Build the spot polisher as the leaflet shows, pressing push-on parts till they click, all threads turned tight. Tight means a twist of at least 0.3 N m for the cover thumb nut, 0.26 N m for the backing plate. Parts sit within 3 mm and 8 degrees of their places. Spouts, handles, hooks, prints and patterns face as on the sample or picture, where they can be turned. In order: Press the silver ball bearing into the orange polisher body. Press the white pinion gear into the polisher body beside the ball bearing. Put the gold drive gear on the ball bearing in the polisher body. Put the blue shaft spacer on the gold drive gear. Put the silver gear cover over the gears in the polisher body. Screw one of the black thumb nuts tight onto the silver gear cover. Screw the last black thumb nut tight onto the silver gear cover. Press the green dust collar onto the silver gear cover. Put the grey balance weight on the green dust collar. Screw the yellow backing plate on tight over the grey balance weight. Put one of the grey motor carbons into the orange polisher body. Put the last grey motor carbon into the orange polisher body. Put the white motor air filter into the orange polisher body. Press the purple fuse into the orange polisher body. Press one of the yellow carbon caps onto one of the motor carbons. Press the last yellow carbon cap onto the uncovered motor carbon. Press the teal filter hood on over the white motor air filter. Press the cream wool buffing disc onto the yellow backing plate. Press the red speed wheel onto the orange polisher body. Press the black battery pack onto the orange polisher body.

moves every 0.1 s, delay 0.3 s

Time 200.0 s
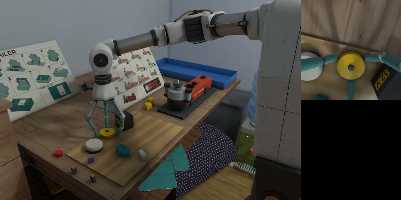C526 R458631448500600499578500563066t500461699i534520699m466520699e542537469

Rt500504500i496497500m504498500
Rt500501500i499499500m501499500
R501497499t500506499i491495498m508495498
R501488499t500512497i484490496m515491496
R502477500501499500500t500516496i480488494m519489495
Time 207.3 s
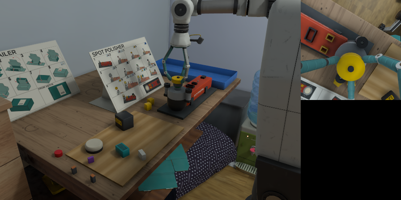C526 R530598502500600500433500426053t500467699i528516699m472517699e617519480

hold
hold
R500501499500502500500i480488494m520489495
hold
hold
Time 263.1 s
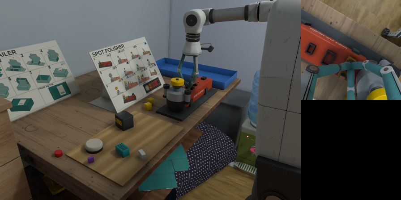C526 R545609511500600500441500419000t500495700i504503700m494504700e626521476

Rt500512495i485490493m515491493
Rt500514494i482488492m517490492
hold
hold
R501502499t500512496i485490494m515491494
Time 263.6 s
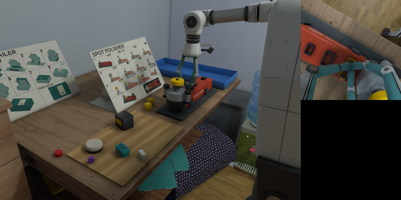C526 R545610511500600500441500419000t500496699i504503699m495503699e625522476

R501500499t500504498i493495497m507496497
R501499499t500496500i502500500m499500500
R501496499t500493500i505502500m496502500
R501483498500499500500i505502500
R499468497500496500500
R496452491500489500500
R492445482500481500500t500497500i503502500m497502500
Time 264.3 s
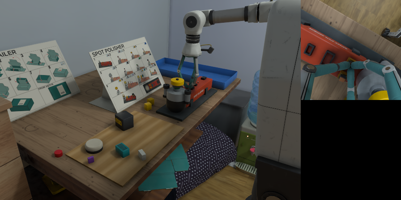C526 R545610512500600500441500419005t500490699i507504699m492504699e626522476

R484451468500473500500t500492500i508504500m492505500
R477463455500467500500t500488500i511506500m489506500
R472481445500463499500m492505500e486493506
R471494441500460499500
R471505442500459500500
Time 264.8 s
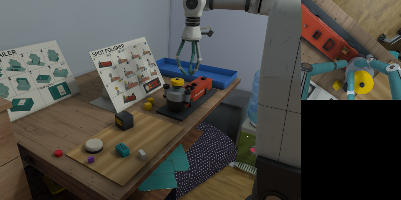C526 R541590505500600500463500407021t500483699i514508699m486508699e626519476

R472511444500459500500
R474515447499459500500
R475515449499458500500
R475516450499458500500
R475515450500458500500
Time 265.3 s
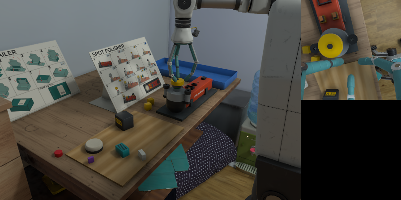C526 R527591478500600501530500404035t500476699i521512699m480512699e615518480

R475516450500458500500e466503506
R475515450500459501500
R475516449499459501500
R474516448499459500500
R474517447500458500500
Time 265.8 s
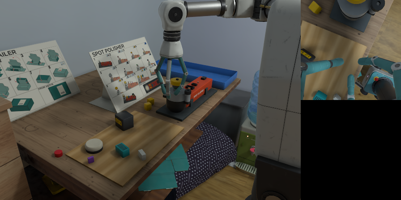C526 R517598459501600501578500437035t500476699i521512699m480512699e603520483

R473518445500458500500
R472518443500460501500e445509493
R471520442499462500500e443510490
R472525445499466500500e444513486
R476532451500470500500
